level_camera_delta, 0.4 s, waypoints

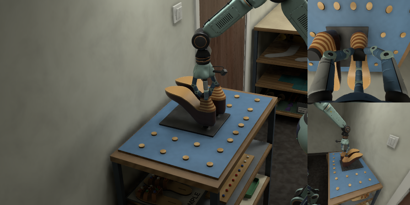R 160 813 1577, 4 100 -2, -87 3 -50, 26, tips 0 -20 145, 19 11 145, -17 10 145. Base. Camera 1001, -3 47 88, 100 7 0

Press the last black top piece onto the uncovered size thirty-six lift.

R500497500500500501485t500523488i471483481m528483481 B500500501
